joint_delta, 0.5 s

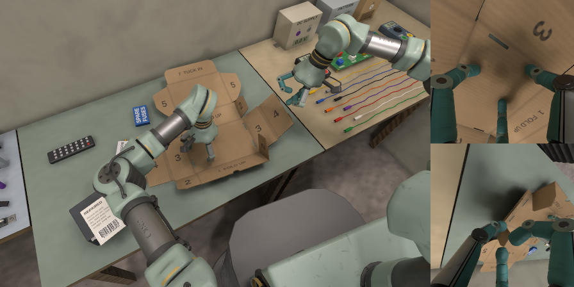R joints 99 47 -94 93 -98 94 102, 522 -204 135, -1 33 -94, -9 94 33, 9, tips 0 0 147, 16 10 108, -17 9 108. L joints 75 24 -77 92 -144 120 90, 519 94 17, 1 0 -100, 42 91 0, 80, tips 0 49 147, 42 -23 145, -41 -24 146. Torso joints 259. Base. Camera 94 215 763, 49 -19 -85, -35 -94 1

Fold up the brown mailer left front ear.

R562386483484483552380501t500500500i500499500m500500500 L491499497497496493501507t500503500i502498501m497498501 B500500500
